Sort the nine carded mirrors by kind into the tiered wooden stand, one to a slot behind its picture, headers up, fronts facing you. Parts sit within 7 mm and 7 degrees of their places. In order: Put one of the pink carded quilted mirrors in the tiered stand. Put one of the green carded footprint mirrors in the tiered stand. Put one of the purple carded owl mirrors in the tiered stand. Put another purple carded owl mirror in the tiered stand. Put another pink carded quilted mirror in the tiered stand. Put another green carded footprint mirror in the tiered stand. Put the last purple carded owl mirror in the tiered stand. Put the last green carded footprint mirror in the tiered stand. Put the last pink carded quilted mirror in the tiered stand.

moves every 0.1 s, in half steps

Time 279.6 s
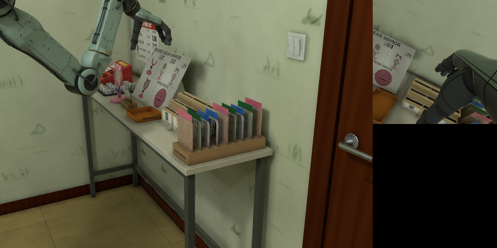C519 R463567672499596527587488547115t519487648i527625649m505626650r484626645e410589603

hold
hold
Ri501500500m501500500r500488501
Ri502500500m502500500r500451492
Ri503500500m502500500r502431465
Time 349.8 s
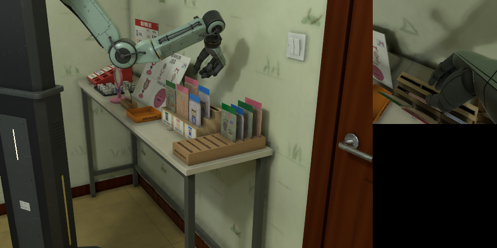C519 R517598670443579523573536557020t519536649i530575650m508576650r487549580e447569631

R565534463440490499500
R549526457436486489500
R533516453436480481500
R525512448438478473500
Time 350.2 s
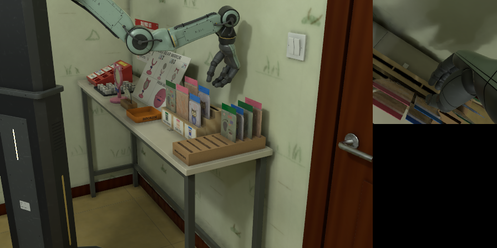C519 R528604659446582480571556543020t519537649i530575650m508576650r487549580e457559639

R523510444443476465500
R521508442451474455500
R519508438461474449500
R511508436475476444500
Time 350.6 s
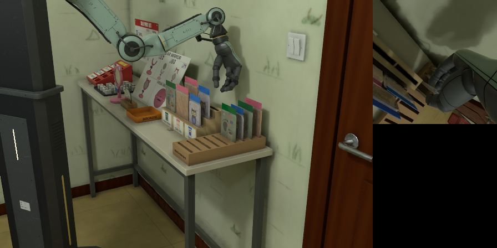C519 R535606645479580444580547537020t519537649i530575650m508576650r487549580e446568642

R505508438487478444500
R499510440497480446500
R495510444507482450500
R493512448513484454500
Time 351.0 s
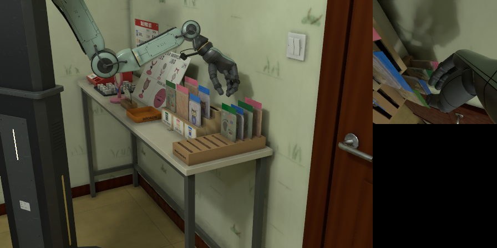C519 R538607632519579442587514548020t519537649i530575650m508576650r487549580e422581633

R491514458515488462500
R492516472514494472500
R496510486508498486500
hold
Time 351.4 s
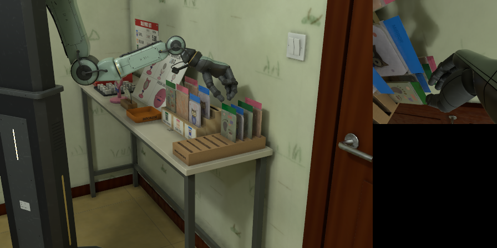C519 R537610626538579451585492553020t519537649i530575650m508576650r487549580e409585629

hold
hold
R498520496500498498500t500503500i500498500m500498500
R500540492t500506500i500495500m500495500
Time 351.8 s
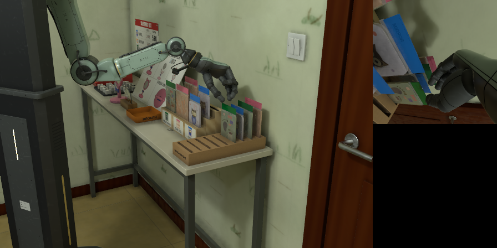C519 R537612626539578452584491553019t519537649i530575650m508575650r487549580e408585628

R504548492t500506500
R506540496498500500500t500505500i500495500m500495500
R504524498t500505500i500495500m500495500
Rt500505500i500495500m500495500
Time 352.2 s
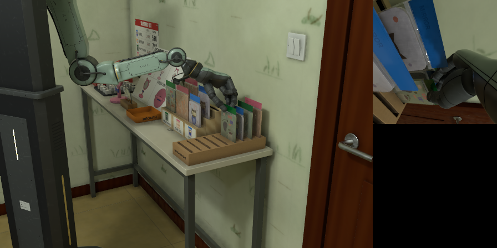C519 R538620624539578451584492553005t520544649i531569650m508569650r487549580e407586628

R498500500t500505500i500495500m500495500
Rt500505500i500495500m500495500
Rt501511496i499495498m499496498r500500498
Rt502522490i498490495m499491494r500500496
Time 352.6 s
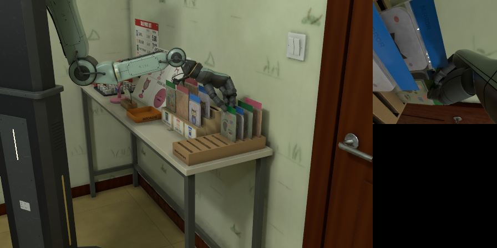C519 R538620624539578451584492553000t520548649i531564650m508565650r487549579e407586628

R500498500t504531485i497486493m498487492
R500482500r500500496
R500462500i496486494m499486493r500500497
R500446500r500500497
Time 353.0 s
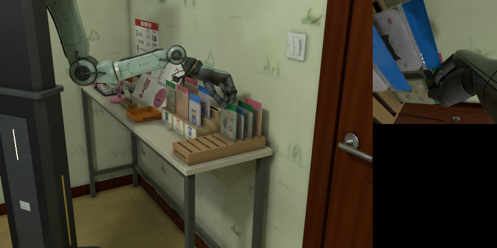C519 R538616624539578451584492554000t519550648i531564649m507564649r487549574e408585628

R500436502r500501497
R498420508498500498500
R496404518496502498500r500501497
R489400536496502498500
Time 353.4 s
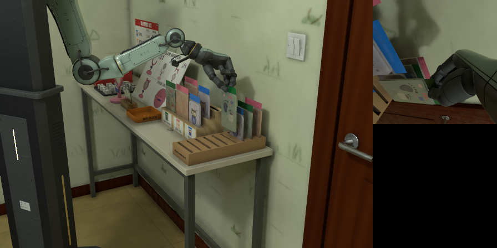C519 R538599626540577450584491553000t520550648i530564650m508564649r487550571e411585629

R481406558496502498500m499487493r500501497
R467422581498500500500
R456442599502498502500
R450464609504498504500
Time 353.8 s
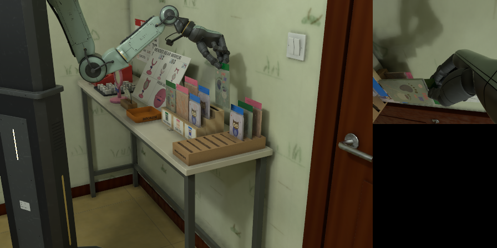C519 R531582643541576449584491554000t520550648i530564650m509564649r487551568e414584634

R446480613504498504500
R444490613504496504500
R442494613504494504500
R440496613504494502500
